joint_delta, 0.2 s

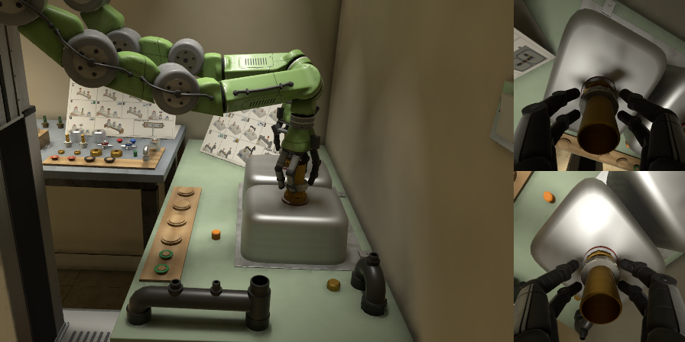R joints -18 46 10 41 139 120 110, 643 -12 177, 0 0 -100, 68 74 0, 58, tips 19 -37 147, 18 37 147, -18 36 147, -18 -36 146. L joints 3 30 42 23 142 116 -108, 645 230 176, 0 0 -100, 40 -92 0, 57, tips 19 37 147, 18 -36 146, -18 -37 147, -18 37 147. Torso joints 720. Base. Camera 499 -1053 637, 4 92 -38, 100 -2 5

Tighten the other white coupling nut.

R500491526484501501210500t500500500i500500500m500501500r500499501 L500506469543485527775501t501501500i500499500m500500500r500500500 T497 B500500500
